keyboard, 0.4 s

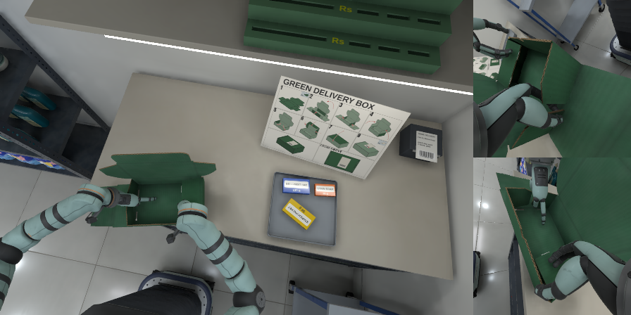R -152 925 120, 8 95 -29, -46 29 84, 45, tips 13 10 104, 18 68 105, 3 68 105. L -372 991 199, -20 93 32, -97 -24 7, 34, tips 13 -32 105, 18 -42 100, 2 -117 96. Base. Camera 1861, 1 94 34, 100 -1 0

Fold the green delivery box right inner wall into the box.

R> d8 f4 w14 i3 q19 l6 z2 L> x15
